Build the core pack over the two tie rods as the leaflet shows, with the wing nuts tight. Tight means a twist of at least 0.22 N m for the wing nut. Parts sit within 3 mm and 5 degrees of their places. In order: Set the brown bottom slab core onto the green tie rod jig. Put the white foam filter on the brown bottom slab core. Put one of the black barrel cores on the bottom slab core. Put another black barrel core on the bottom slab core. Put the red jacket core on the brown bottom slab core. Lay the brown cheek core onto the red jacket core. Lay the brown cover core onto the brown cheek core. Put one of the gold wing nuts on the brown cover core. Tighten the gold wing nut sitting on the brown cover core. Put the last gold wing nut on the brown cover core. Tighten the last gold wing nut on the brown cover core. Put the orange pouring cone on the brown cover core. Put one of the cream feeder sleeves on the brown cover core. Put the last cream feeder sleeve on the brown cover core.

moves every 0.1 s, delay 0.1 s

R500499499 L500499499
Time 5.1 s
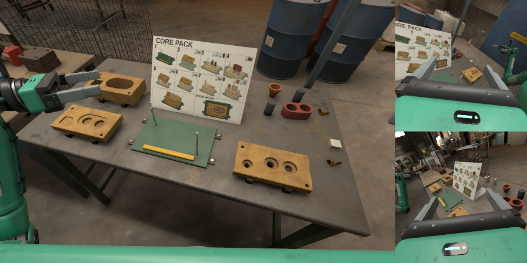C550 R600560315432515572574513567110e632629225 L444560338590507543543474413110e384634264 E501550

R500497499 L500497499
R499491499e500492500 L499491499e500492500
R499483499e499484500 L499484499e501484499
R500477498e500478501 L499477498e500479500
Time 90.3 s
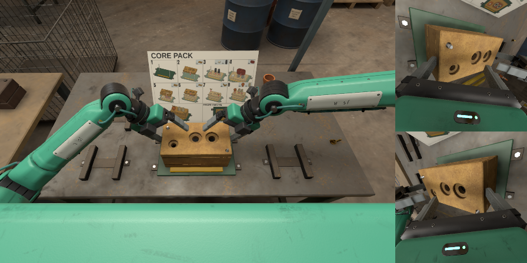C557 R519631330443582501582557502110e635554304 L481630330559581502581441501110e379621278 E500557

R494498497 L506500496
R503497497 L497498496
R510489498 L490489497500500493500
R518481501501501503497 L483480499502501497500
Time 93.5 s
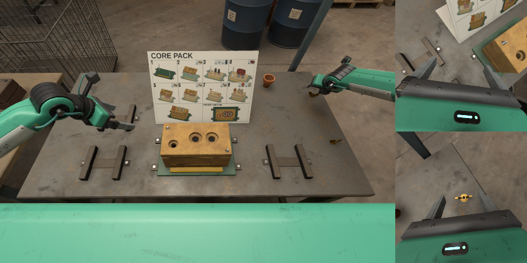C557 R648655410524579557593499462075e641563297 L436625345539582541572500431110e350594256 E500557

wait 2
R500499499
hold
L501500499
hold
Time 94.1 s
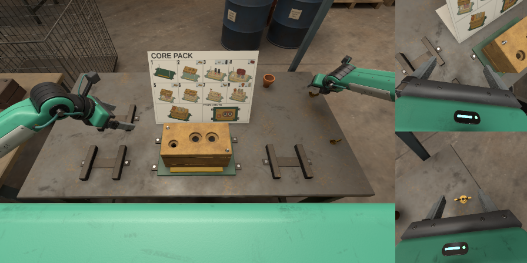C557 R648655410524579557593499462075e640564298 L436625345539582541572500431110e350594256 E500557

hold
hold
R500509498500501500496
R500519498500503500489e490510510
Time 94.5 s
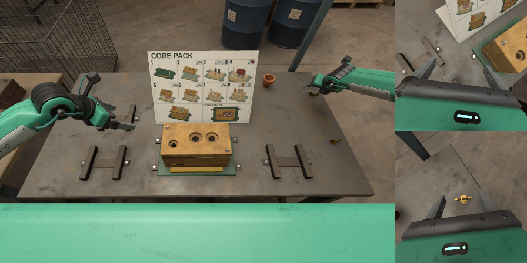C557 R648655410524579557592499462075e640564298 L436625345539582541572500431110e350594257 E500557

R499521499
R499516500
R500509498
hold
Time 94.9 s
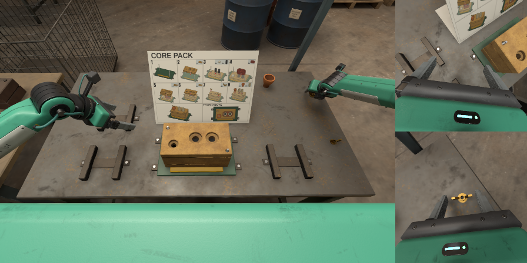C557 R648664410525579556592499460064e637568301 L436625345539582541572500431110e350594256 E500557

hold
R499499499500500500474
hold
hold
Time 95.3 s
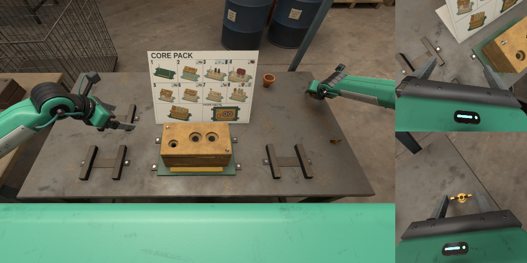C557 R648664410525579556591499460049e637568301 L436625345539582541572500431110e350594257 E500557

hold
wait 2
R498487498500500500490
R493476496500499500500
R481470490500497500500
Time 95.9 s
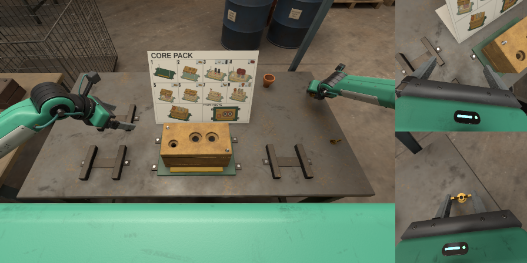C557 R648662410525579556592499460045e637567300 L436625345539582541572500431110e350594256 E500557

R468470485500494500500
R462470482500493500500e512479487
R459471481500493500500
R458471481500492500500
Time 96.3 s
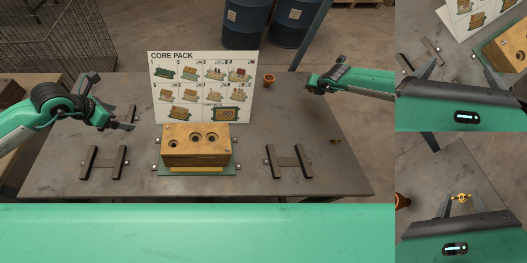C557 R636649405521579558594499467045e644559294 L436625345539582541572500431110e350594257 E500557

R458472481500492500500
R458473481500492500500
R457474481500492500500e503488495
R456477480499492501500e501489498
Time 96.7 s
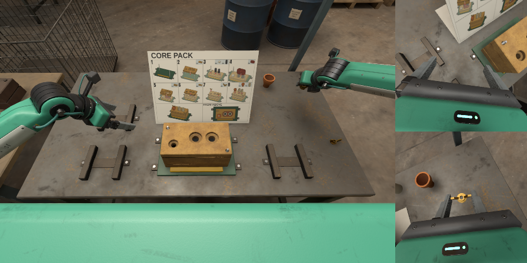C557 R617637397515578560598499478045e648554288 L436625345539582541572500431110e350594257 E500557

R454479479499492501500e499492501
R454482479500492500500e497493504
R454485479500492500500e495494507
R453489478500492500500e494497508
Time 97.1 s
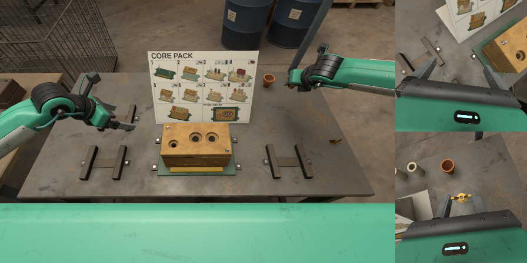C557 R597629388507579561599499490045e648550288 L436626345539582541572500431110e350594257 E500557

R452492478500492500500e491498512
R452494478500492500500e489498515
R451495478500492500500e488499517
R452499477499492500500e486501519
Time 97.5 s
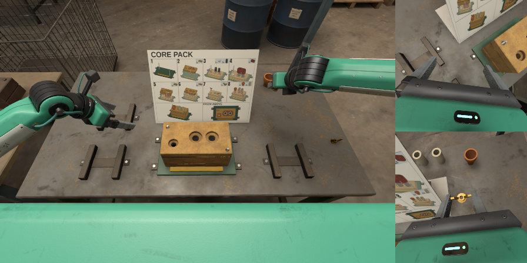C557 R576624379500579562600499502045e645547292 L436625345539582541572500431110e350594257 E500557

R452500477499492501500e484501520
R452500477500492501500e481500522
R453500477500493500500
R453499478500493500500
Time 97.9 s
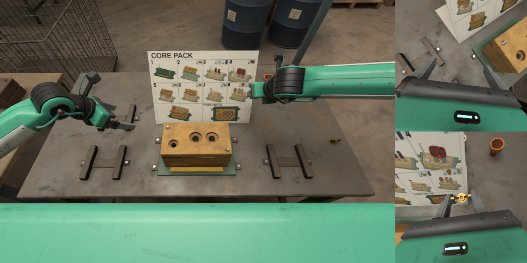C557 R554625369492579561599499514045e639548300 L436625345539582541572500431110e350594257 E500557

R451500477500492500500e472503526
R452499477500492500500e469502526
R453499477500492500500e468502525 L500499499
R453499477500492501500e466502524
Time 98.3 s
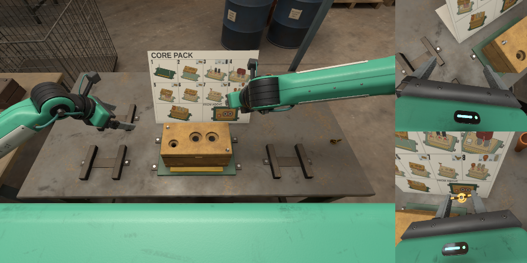C557 R533624360485579559597499525045e627549312 L437625345539582541572500431110e350594257 E500557

R452499477500492501500
R452499477500492500500
R452500477500492500500e458504522
R453500477500493501500e457503520 Le500500501
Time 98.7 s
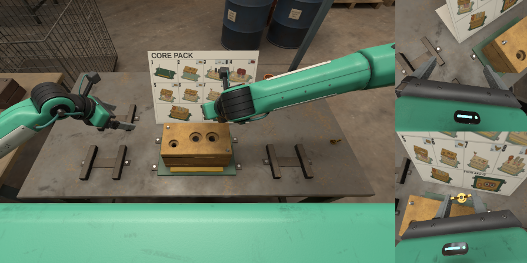C557 R511624350478579557593499537045e611551322 L437625345539582541572500431110e350594257 E500557

R453499476500493501500e456505517
R455499478500492500500e459508514
R458499480500493500500e460504511
R471505484500495500500
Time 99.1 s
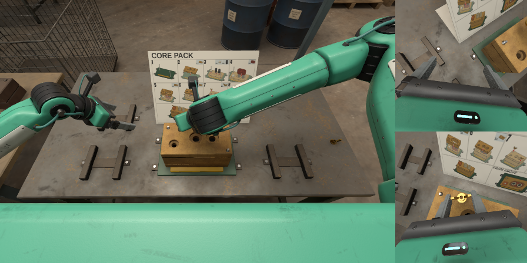C557 R490624341472579554588499547045e592553330 L437625345539582541572500431110e351594257 E500557

R483509490500497501500
R493506495500498501500
hold
hold
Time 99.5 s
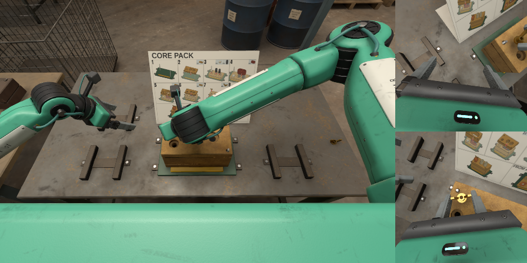C557 R481627336469579552586500552045e583556332 L437625345539582541572500431110e351594257 E500557

hold
hold
hold
R502500499
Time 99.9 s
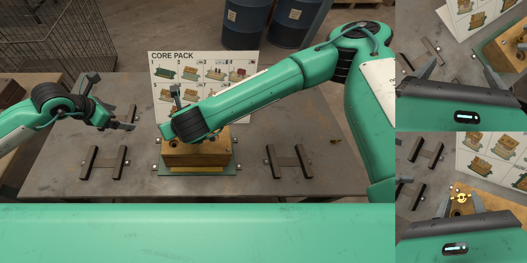C557 R480627336468579552585500552045e583556332 L437625345539582541572500431110e351594257 E500557

R503500499
hold
hold
hold
R494500503
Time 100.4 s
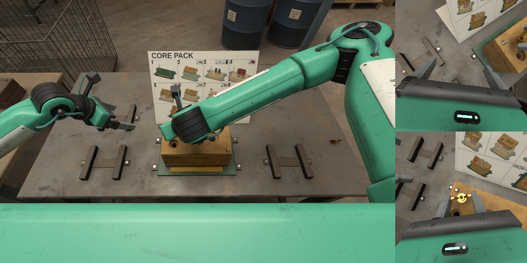C557 R481628336468579552585500552045e584556332 L437625345539582541572500431110e351594257 E500557

R488500508
R488501508
R491502506
R496503503
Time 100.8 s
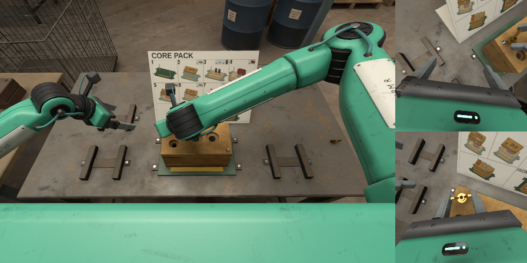C557 R477628339469579552585500552045e580557333 L437625345539582541572500431110e351594257 E500557

R499504500
R501504498
R501504498e496500500
Re497499500
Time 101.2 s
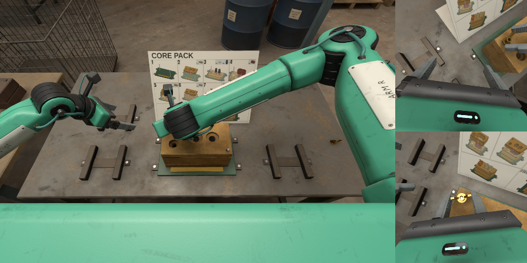C557 R475630340468579552585500552045e579559333 L437625345539582541572500431110e351594257 E500557

hold
hold
hold
R501501499500500500512
hold
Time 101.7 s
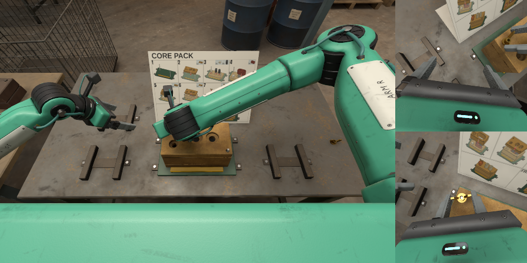C557 R475631340468579553585500552045e578558333 L437626345539582541572500431110e351594257 E500557

hold
R501499499
R502499499497501498500
R502500499491501494500
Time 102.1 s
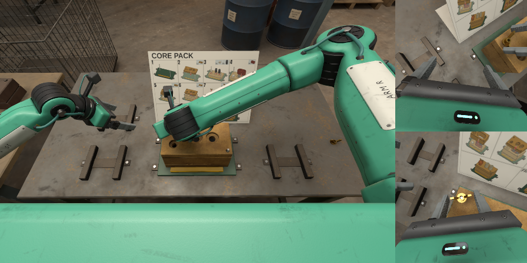C557 R475631340469579552585500552057e578559333 L437626345539582541572500431110e351594257 E500557

R501501499487500492500
R500500499485500491500
R501500499485500491500
R501500498486500491500
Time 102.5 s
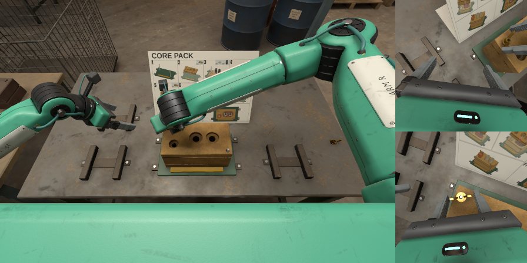C557 R475632340478590538586499551057e575555333 L437626345539582541572500431110e351594257 E500557

R502500498486500491500e488495501 Le500501501
R501500498485500492500
R498499502485500492500
R493499507486500491500
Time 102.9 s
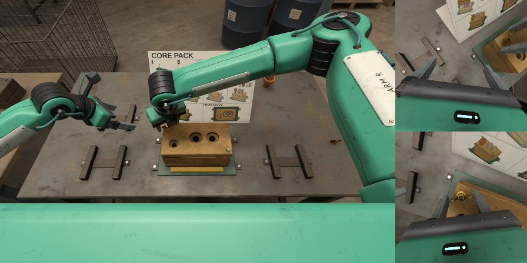C557 R476632340491598516586499551057e570553334 L437625345539582541572500431110e351593257 E500557

R487499506489500493500
R482499498495500497500
R491499490499498500500
R509499485500496500500
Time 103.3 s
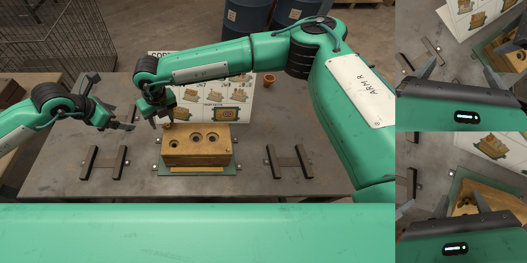C557 R470632341500600500586500551057e560555333 L437625345539582541572500431110e351593257 E500557

R518499480500494500500
R514500474500493500500
R501500474500493500500
R488499480500494500500
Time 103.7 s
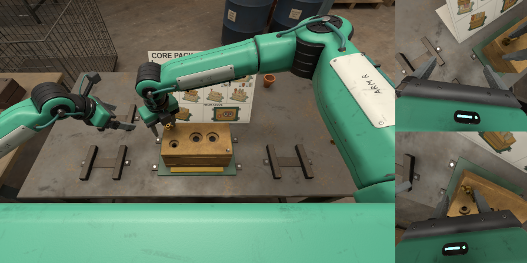C557 R474632334500600501581500559057e564554334 L437625345539582541572500431110e351594257 E500557

R480499492500494500500
R478499504499493500500
R484499514499493500500
R494499521500493500500
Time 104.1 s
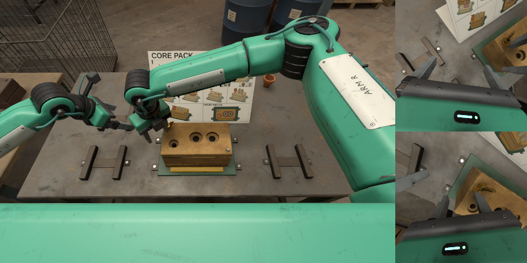C557 R467632330500600500575500567057e557555334 L437625345539582541572500431110e351593257 E500557

R507500520501493501500
R519500513501493501500
R525499502501493500500
R527499491500493500500
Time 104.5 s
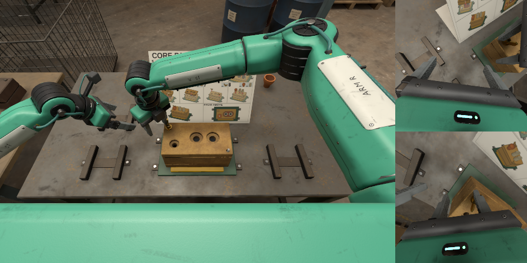C557 R468632337500600500567500574056e559555334 L437625345539582541572500431110e351594257 E500557

R521500480500493500500e516495501
R510500474500493500500
R496499477500493500500
R484499485500494499500
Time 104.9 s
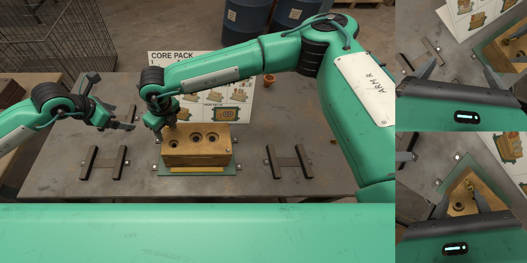C557 R476633332500600500560500580057e566553334 L437625345539582541572500431110e351593257 E500557

R479499495500494500500
R478499507500493500500
R486499517500493500500
R498499521500493501500
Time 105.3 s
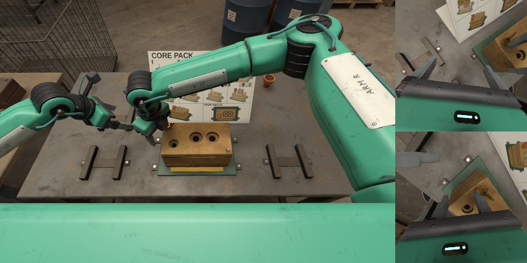C557 R468633329501600500550499586057e558554334 L437625345539582541572500431110e351593257 E500557

R512499518500493501500
R523499511501493501500
R527499500501493500500
R526500487500493500500
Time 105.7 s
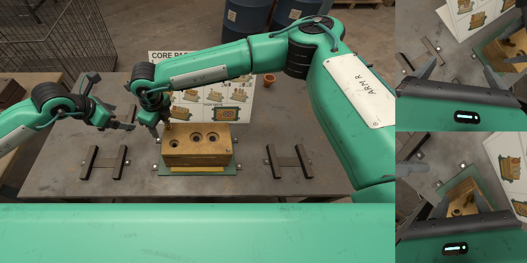C557 R471633336500600500541500591056e562554334 L437625345539582541572500431110e351594257 E500557

R518500479500493500500
R505499476500493500500
R492499481500494500500
R481500487500493499500
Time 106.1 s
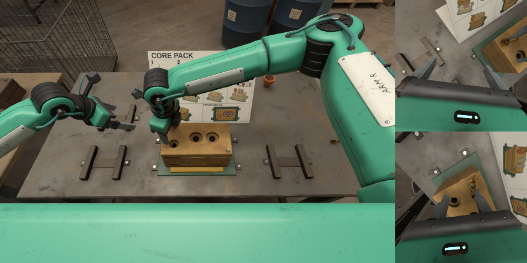C557 R478633329500600501531500595058e568553334 L437625345539582541572500431110e350593257 E500557

R477499499500493500500
R479499510500493501500
R490499518500493501500
R504499520500493500500
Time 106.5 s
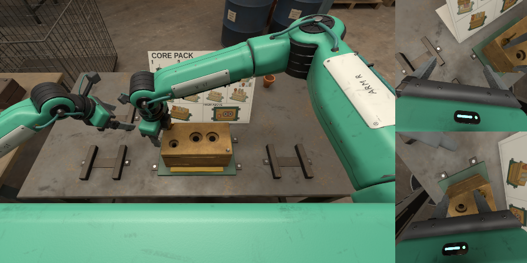C557 R470633329500600501521499598057e560554334 L437625345539582541572500431110e351593257 E500557

R516499516500493500500
R526499509500493501500
R529500498501493501500
R526500486501493500500
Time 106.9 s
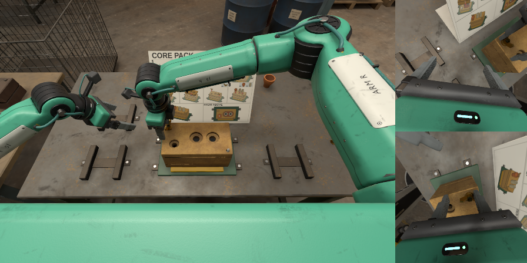C557 R475633335500600500510500600057e566554334 L437625345540582541572500431110e351594257 E500557

R514499479500494499500
R499499478500494499500
R487499482500493499500e483499501
R478499490500493500500e475500500
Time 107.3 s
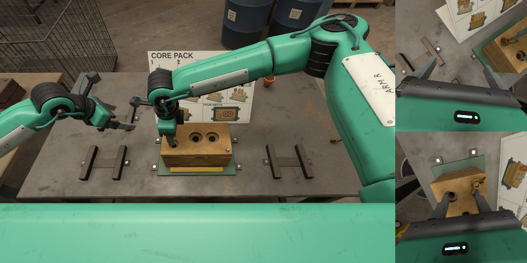C557 R480633328500600501500499600058e570554333 L437625345539582541572500431110e350593257 E500557

R478499501499493500500
R483500513499493500500
R496500519500493500500
R510499520501493501500
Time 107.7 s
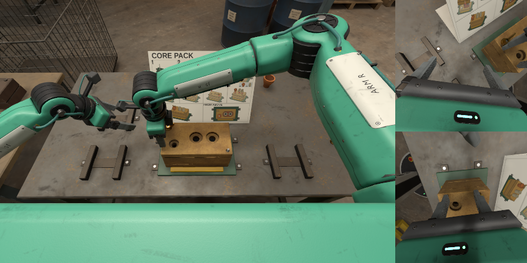C557 R472633329501600500489500599056e561554334 L437625345539582541572500431110e351593257 E500557

R521499517501493501500
R528499508500494500500
R528499496500494500500
R521499485501493500500
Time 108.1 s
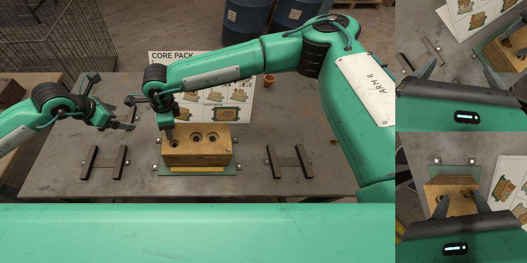C557 R479633335500600500479500598057e569554334 L437625345539582541572500431110e351594257 E500557

R508500479501493500500
R493500477500493499500
R483499483499493499500
R477499493500493500500
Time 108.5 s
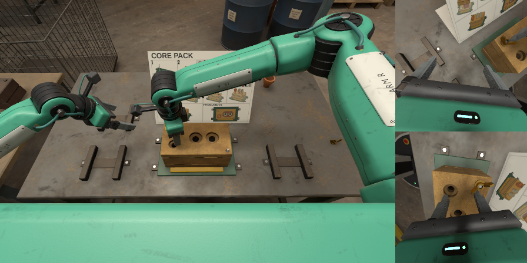C557 R482634330500600501470499595057e571553333 L437625345539582541572500431110e350593257 E500557

R480499505500493501500
R489499516500493500500
R502499522500493500500
R514499522500493501500
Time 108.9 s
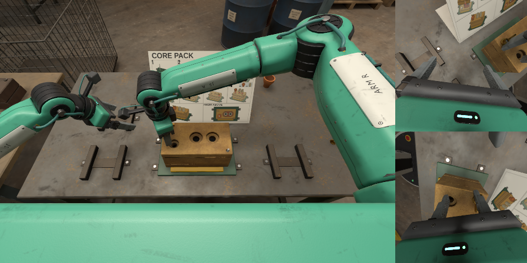C557 R474634330501600500459500591056e564554334 L437625345539582541572500431110e351593257 E500557

R516500517500495501500
R507500511501498500500
R498499505
R494499504
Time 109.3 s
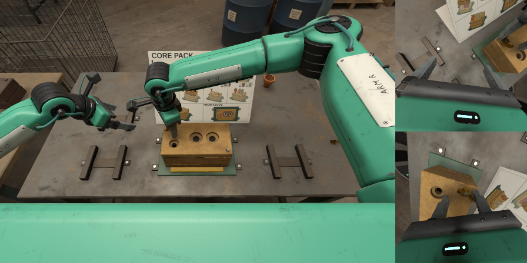C557 R478634337500600500452500588057e568554334 L437625345539582541572500431110e350594257 E500557

R495499503500502500474
R498499501500506500500
R501499500501518500500
R502499499501535500500e500499500
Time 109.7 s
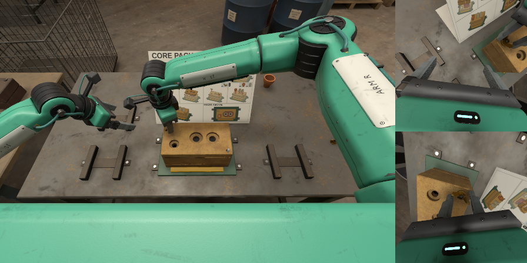C557 R476634339500600500455500590031e566555334 L437625345539582541572500431110e351593257 E500557

R501499499500535501500
R501499499500518500500
hold
hold
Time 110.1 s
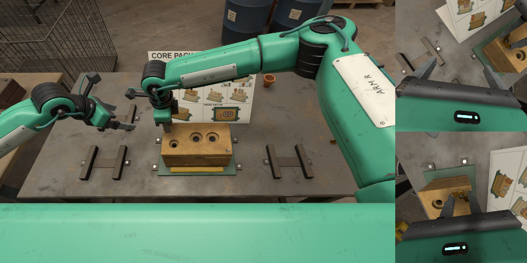C557 R476634339500600500495500600031e566554334 L437625345539582541572500431110e351593257 E500557

R501499499500521501500
R501499499500542501500
R501499499500549500500
R501499499500547500500e497497501
